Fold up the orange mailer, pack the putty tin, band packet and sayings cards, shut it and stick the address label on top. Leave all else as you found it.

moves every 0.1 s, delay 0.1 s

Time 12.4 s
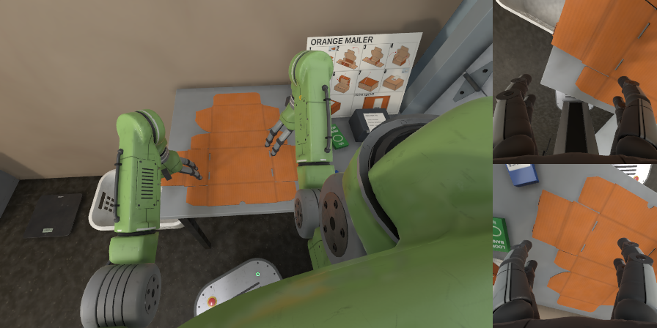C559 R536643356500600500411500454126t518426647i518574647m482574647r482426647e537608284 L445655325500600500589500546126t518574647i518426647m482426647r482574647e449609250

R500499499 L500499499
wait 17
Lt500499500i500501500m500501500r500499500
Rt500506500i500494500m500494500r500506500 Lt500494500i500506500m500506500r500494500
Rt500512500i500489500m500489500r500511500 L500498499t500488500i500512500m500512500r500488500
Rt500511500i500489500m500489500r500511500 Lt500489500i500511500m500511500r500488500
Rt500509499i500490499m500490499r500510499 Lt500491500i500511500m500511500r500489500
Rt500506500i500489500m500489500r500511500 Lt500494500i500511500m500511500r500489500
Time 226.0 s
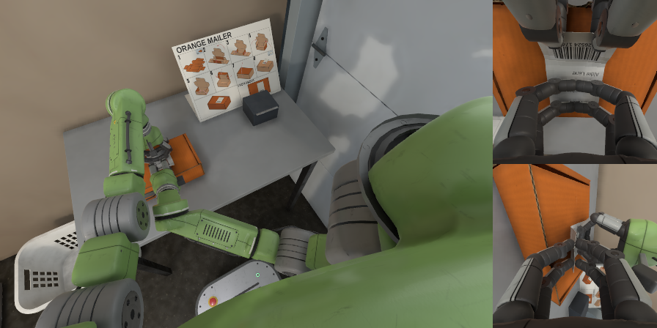C559 R432661340461550577477413545000t518493646i518508646m482507647r482491649e530634269 L422669358500600500412500452000t518505629i518496629m482495628r482505629e438608283

Rt500501500i500504499m500504499r500501500
Rt500502500i500504500m500505500r500501500
Ri500505500m500505500
Ri500506500m500506500
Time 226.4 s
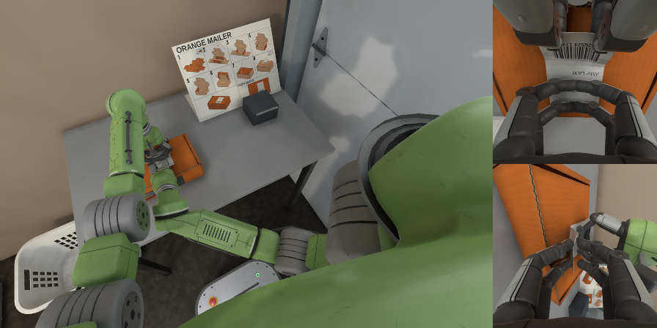C559 R432660340461550577477413545005t518492647i518512645m482512645r482489649e529634270 L422669358500600501412500452000t518505629i518496629m482495628r482505628e438609282

Rt500501499i500506500m500506500
Ri500507501m500507501
Ri500507501m500507501
Ri500507501m500507501
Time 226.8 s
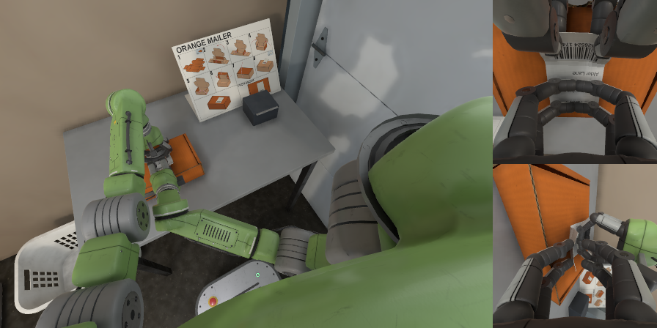C559 R432660340461550577477413545012t518492647i518519645m482519646r482490649e529634270 L422669358500600501412500452000t518505629i518496629m482495628r482505628e438609283

Ri500507500m500507500
Ri500506500m500507500
hold
hold
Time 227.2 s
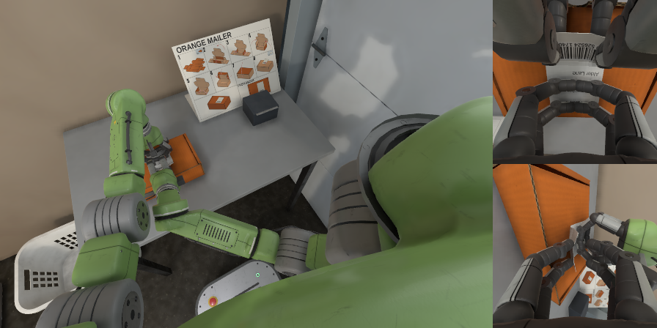C559 R432660340461550577477413545019t518492647i518527646m482527646r482490649e529634270 L422669358500600501412500452000t518505629i518496629m482495628r482505628e438609283

hold
R500500501
hold
hold
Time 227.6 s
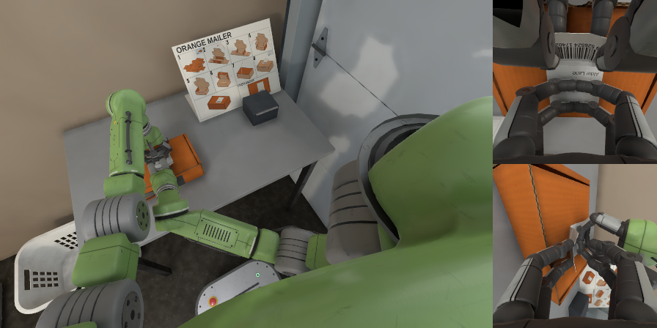C559 R432660340461550577477413545021t518492647i518529646m482530646r482490649e529634270 L422669358500600501412500452000t518505629i518496629m482495628r482505628e438609283

hold
R501500498500497500500
R503500496500493500500
R504500496500491500500
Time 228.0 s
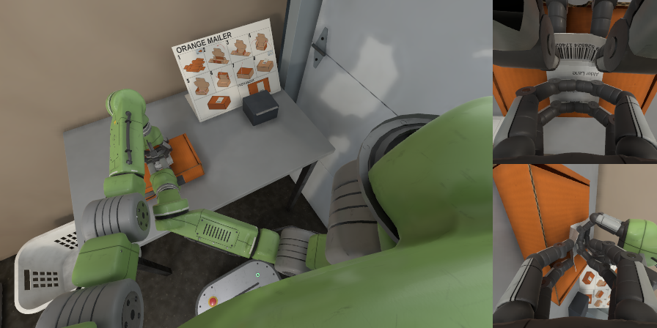C559 R432661340459550576476414544022t518491647i518529646m482530646r482490649e532634269 L422669358500600501412500452000t518505629i518496629m482495628r482505628e438609282

R504499495500491500500
R504498494501491501500
R505499493501492501500
R505500493501492501500i500500501
